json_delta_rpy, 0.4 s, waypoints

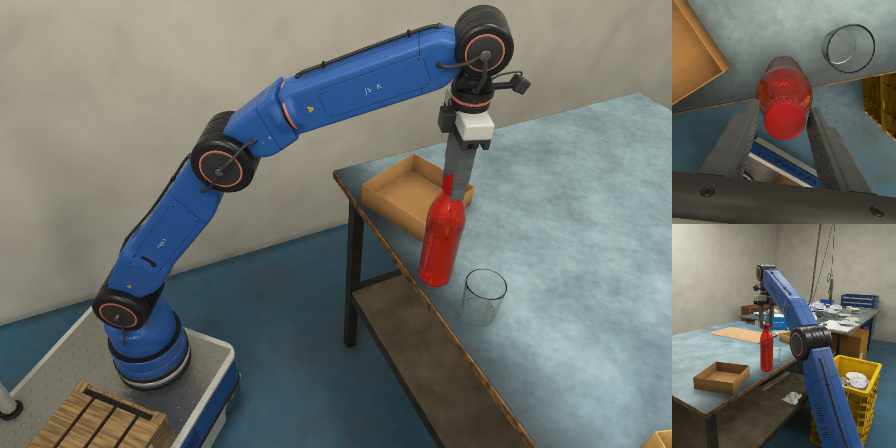R 449 -802 262, 0 -1 -100, -90 -43 0, 49. Camera -344 -860 856, 69 25 -68, 36 -93 1

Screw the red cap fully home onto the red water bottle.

{"arm": {"position": {"x": -0.1, "y": 0.4, "z": 23.8}, "rotation": {"roll": -2.9, "pitch": 0.9, "yaw": 28.3}}}
